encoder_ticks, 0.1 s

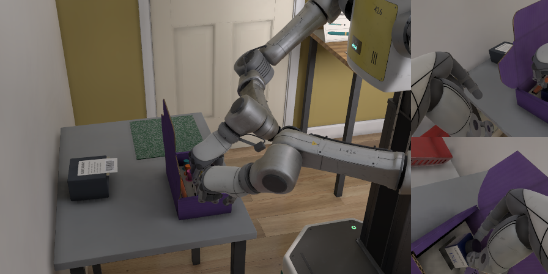R joints 55 5 -71 81 12 -85 58, 640 128 90, 12 -27 -96, 94 34 2, 10, tips 15 31 134, 17 66 136, 7 48 68, -11 46 60. L joints 28 67 -31 105 86 -40 8, 652 327 185, 3 -42 -91, -89 40 -21, 23, tips 14 -23 134, 16 -78 136, 7 -47 80, -11 -43 72. Torso joints 757. Base. Camera 870 1214 898, -18 -84 -52, -98 22 0
2678,2100,1239,2969,2179,1081,2712,10,15,31,134,17,66,136,7,48,68,-11,46,60,2364,2809,1695,3241,3028,1589,2141,23,14,-23,134,16,-78,136,7,-47,80,-11,-43,72,757,0,0,2048

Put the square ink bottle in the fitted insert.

2671,2099,1233,2967,2168,1089,2719,0,16,43,131,19,54,132,7,48,68,-11,46,60,2364,2809,1695,3241,3027,1589,2141,23,14,-23,134,17,-78,136,6,-47,80,-11,-43,71,757,0,0,2048
